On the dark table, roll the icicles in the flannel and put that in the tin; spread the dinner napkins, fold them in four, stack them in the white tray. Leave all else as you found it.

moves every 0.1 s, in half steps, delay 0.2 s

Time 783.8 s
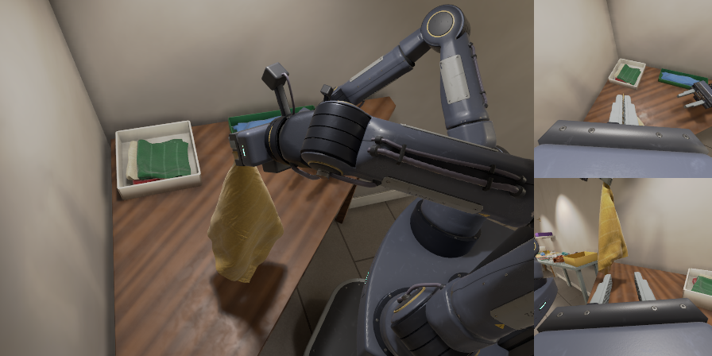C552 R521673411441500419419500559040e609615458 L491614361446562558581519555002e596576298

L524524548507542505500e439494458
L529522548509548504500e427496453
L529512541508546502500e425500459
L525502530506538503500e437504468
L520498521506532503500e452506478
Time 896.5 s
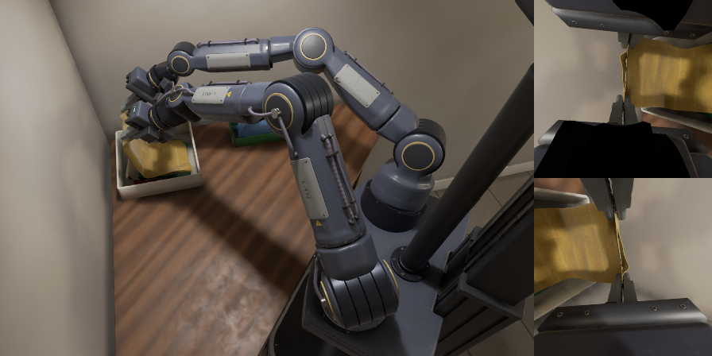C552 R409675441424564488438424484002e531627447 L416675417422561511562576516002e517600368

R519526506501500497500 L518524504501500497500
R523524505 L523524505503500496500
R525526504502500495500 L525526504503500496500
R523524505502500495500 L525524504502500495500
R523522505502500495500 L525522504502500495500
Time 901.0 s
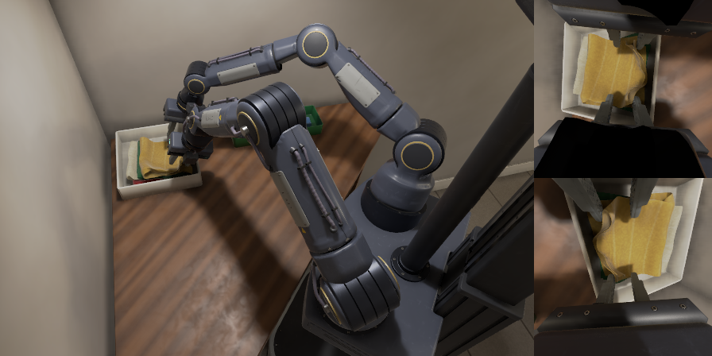C552 R437706450463593497410463476028e534625449 L444705425458589521590537524034e506604364

R513478502505500484500 L510478501504502482500
R512476500503500489500 L509476500503502489500
R509474500502500492500 L507474501502500492500
R504474500502500495500 L504474500502500495500
R502484499 L502484499
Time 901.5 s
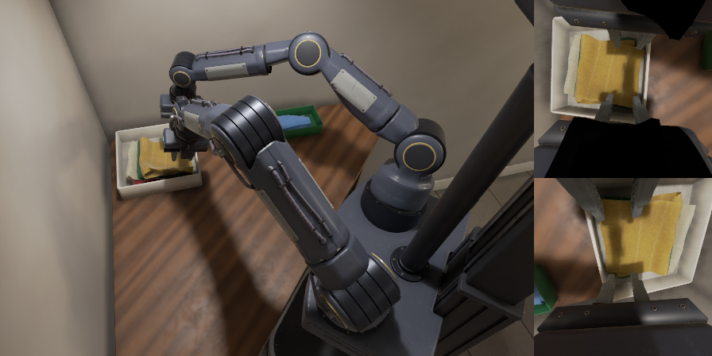C552 R441701450480598502405481475028e529626443 L447700426475593526595519525034e496603353

hold
hold
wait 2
R505482497500500500540 L504484495500500500540
R507466496500500500540 L505466493500500500540
R510448492500500500540 L508448489500500500540
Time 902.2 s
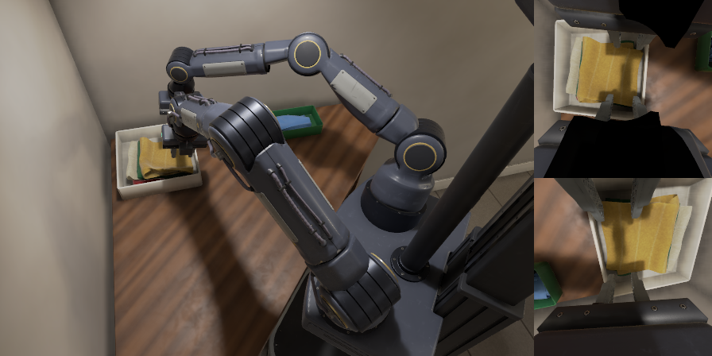C552 R440699450481598502405482475028e528626442 L447698426476594526595518525034e496603352

R516440491500500500540 L508440482500500500540
R538442495500500500535 L508442464500500500540
R560450501 L509452445500500500533
R576456506 L509460429
R585464506 L511468421
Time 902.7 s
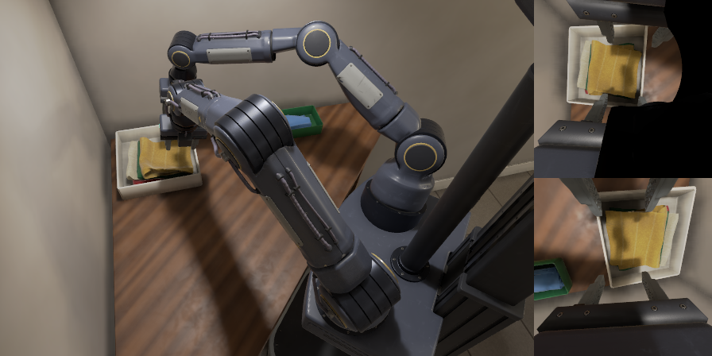C552 R447685449481598502405482475080e537613443 L449684419476594526595518525069e501593342

R589468508e578448526 L512470418
R592468509 L511470416
R590470510 L511472416
R590472510 L511474416499498498500
R587476514497504499500 L508478420500498496500
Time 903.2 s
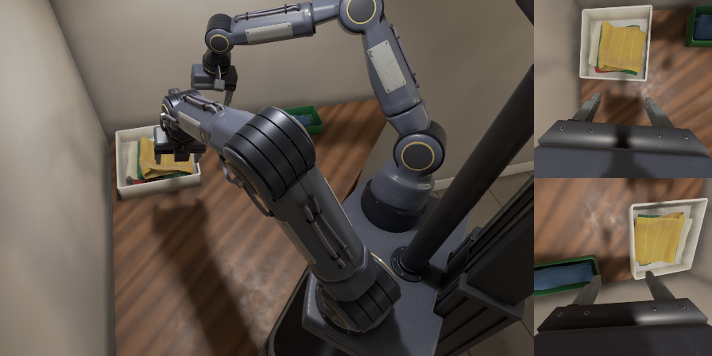C552 R468676451481598502405482475080e555600448 L451676400476593526595518525080e505586327

R587480516496510500500 L508482423499496494500
R583486518494512501500 L507486425498494492500
R582490521492514502500 L504490425498494492500
R582492524492516502500 L504492425497494490500
R580492525493516504500 L505494426497494490500
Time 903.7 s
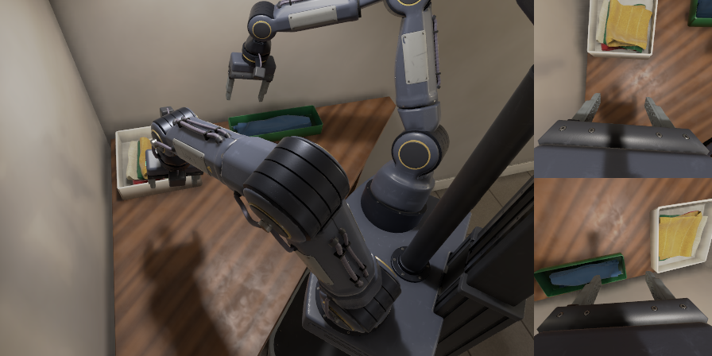C552 R494670456480598500404480482080e582588447 L453670376480595525595513528080e514581308

R579494523493516504500 L504494429497494490500
R574494523492514502500 L504494432498494492500
R558494518494510501500 L503494448499494494500
R541496512496508500500 L502496462499496494500
R521498505 L501498481
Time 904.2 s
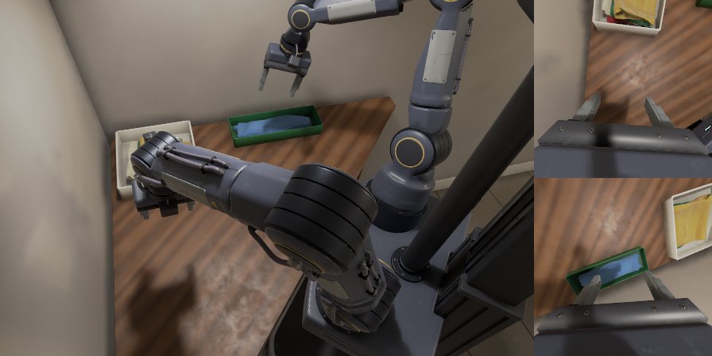C552 R513669462477597497403477497080e596583442 L454669358486597522594506533080e518580301

hold
hold
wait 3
L503498501
hold
hold
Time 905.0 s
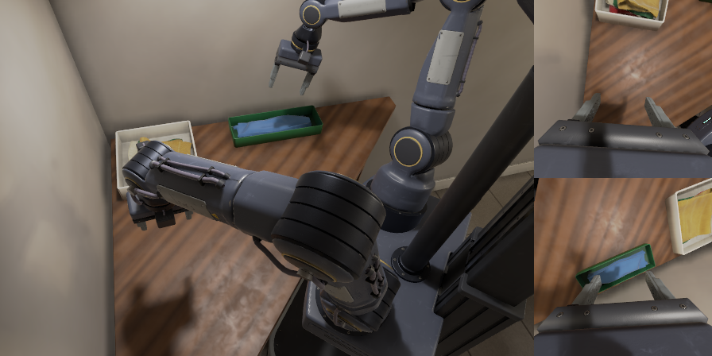C552 R518668464476597496403476501080e600582439 L454668353488597521594504534080e519580299

hold
hold
hold
hold
hold
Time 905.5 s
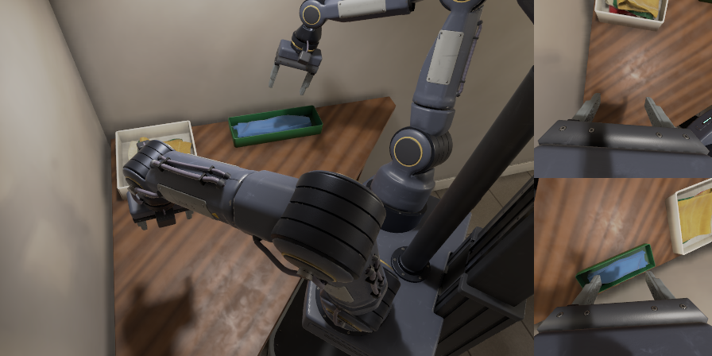C552 R518668464476597496403476501080e600582439 L454668354488597521594504534080e519580299

hold
hold
hold
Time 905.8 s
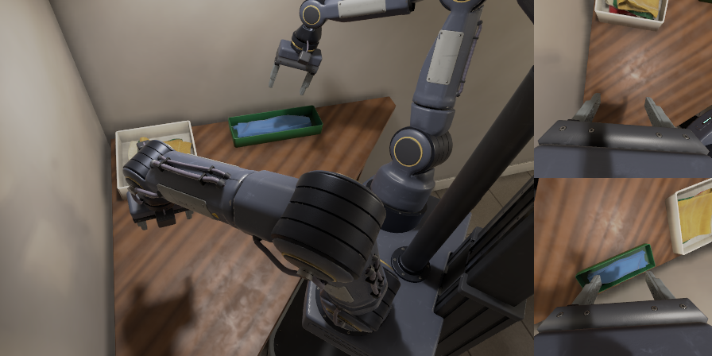C552 R518668464476597496403476501080e600582439 L454668354488597521594504534080e519580299

hold
hold
hold
hold
hold
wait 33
done
